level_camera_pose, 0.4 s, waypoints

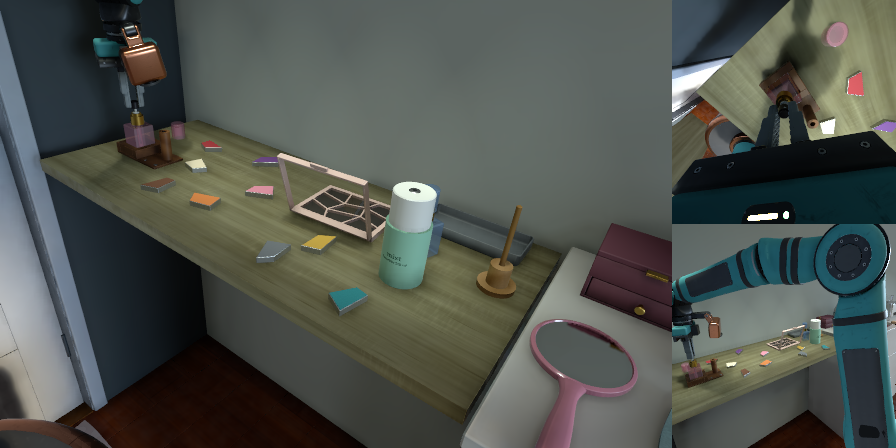R -406 293 967, 0 100 -1, 86 0 51, 14. Camera 409, 3 50 86, 100 -7 0
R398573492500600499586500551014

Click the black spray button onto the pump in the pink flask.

R399576492500600499586500551000
